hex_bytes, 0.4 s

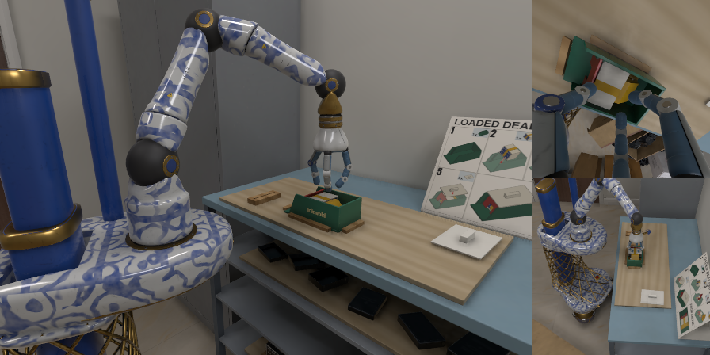R 165 255 813, 3 100 -1, 63 -3 -78, 47, tips 0 -48 147, 18 10 147, -22 12 147. Base. Camera 370, -1 28 96, 100 2 0

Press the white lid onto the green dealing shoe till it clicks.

918A60790836974B19C198008D0801800800800800800800800800800
